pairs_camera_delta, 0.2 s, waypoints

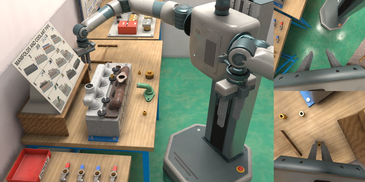R -308 -136 1785, 5 80 60, -72 44 -54, 16. L 315 97 982, 4 80 60, 88 -31 35, 58. Base. Camera 970, -4 -80 -60

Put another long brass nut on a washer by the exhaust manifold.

R: position x=-2 y=-45 z=-38 grip=-16 | L: position x=+0 y=+0 z=+0 rotation rx=+0.1 ry=+0.0 rz=+0.0 | base forward=+0 left=+0 turn_left=+0.0
